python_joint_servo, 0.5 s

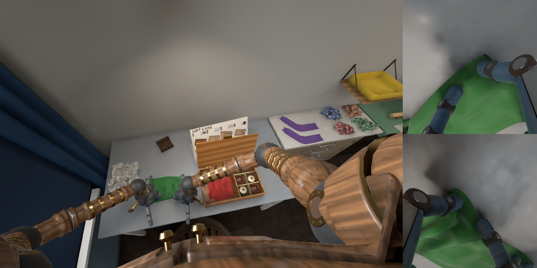R joints 29 42 -130 88 35 -54 3, 359 47 23, 0 15 -99, 1 99 15, 35, tips 0 -28 179, 146 0 158, 0 27 179, -146 0 158. L joints 74 48 -140 94 33 -59 -32, 393 264 19, 0 1 -100, 1 100 1, 36, tips 0 27 178, 146 0 158, 0 -28 179, -146 0 157. Torso joints 692. Base. Camera 105 -12 1125, 55 -11 -83, -19 -98 0
right.servo_j([0.508, 0.738, -2.270, 1.543, 0.603, -0.945, 0.047])
right.gripper.move(0.035)
right.move_thumb(0.000, -0.028, 0.179)
right.move_index(0.146, 0.000, 0.158)
right.move_middle(0.000, 0.027, 0.179)
right.move_ring(-0.146, 0.000, 0.158)
left.servo_j([1.286, 0.838, -2.447, 1.645, 0.583, -1.031, -0.565])
left.gripper.move(0.036)
left.move_thumb(0.000, 0.027, 0.178)
left.move_index(0.146, 0.000, 0.158)
left.move_middle(0.000, -0.028, 0.179)
left.move_ring(-0.146, 0.000, 0.157)
torso.move(0.692)
base.move(0.000, 0.000, 0.000)

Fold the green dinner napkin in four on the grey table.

right.servo_j([0.523, 0.744, -2.284, 1.551, 0.601, -0.940, 0.048])
right.gripper.move(0.037)
right.move_thumb(0.000, -0.029, 0.179)
right.move_middle(0.000, 0.028, 0.179)
left.servo_j([1.296, 0.857, -2.453, 1.641, 0.597, -1.013, -0.580])
left.move_middle(-0.001, -0.028, 0.179)
left.move_ring(-0.145, 0.000, 0.158)
